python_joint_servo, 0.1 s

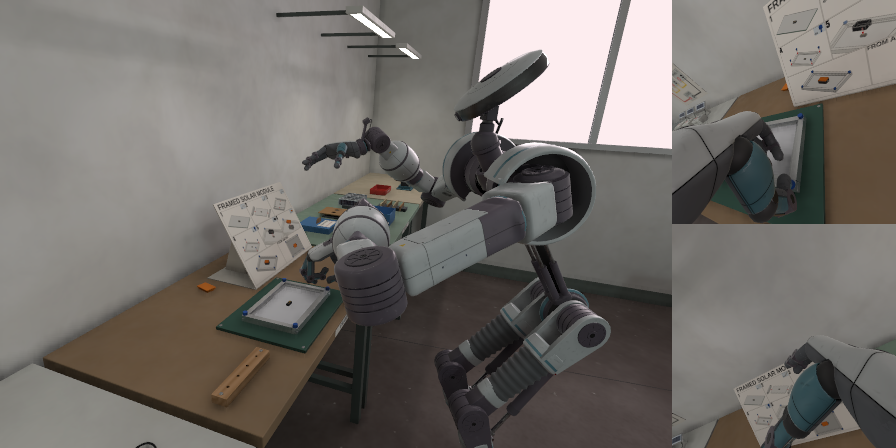R joints 24 65 30 138 -115 61 -80, 609 -338 1166, 49 76 -43, 82 -57 -9, 119, tips 21 -14 152, 30 130 154, 6 130 155. L joints 103 33 -91 130 36 -102 104, 583 6 850, 0 0 -100, -98 -21 0, 13, tips 24 -35 133, 26 -82 136, 8 -54 93. Torso joints 396. Camera 549 1076 1385, 0 -95 -30, -100 -1 4
right.servo_j([0.425, 1.136, 0.519, 2.400, -2.008, 1.057, -1.402])
right.gripper.move(0.119)
right.move_thumb(0.021, -0.014, 0.152)
right.move_index(0.030, 0.130, 0.154)
right.move_middle(0.006, 0.130, 0.155)
left.servo_j([1.801, 0.582, -1.588, 2.268, 0.637, -1.783, 1.821])
left.gripper.move(0.013)
left.move_thumb(0.024, -0.035, 0.133)
left.move_index(0.026, -0.082, 0.136)
left.move_middle(0.008, -0.054, 0.093)
torso.move(0.396)

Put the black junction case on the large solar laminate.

right.servo_j([0.424, 1.135, 0.520, 2.400, -2.008, 1.057, -1.403])
left.servo_j([1.799, 0.564, -1.589, 2.298, 0.590, -1.798, 1.844])
left.gripper.move(0.027)
left.move_thumb(0.024, -0.025, 0.134)
left.move_index(0.025, -0.091, 0.135)
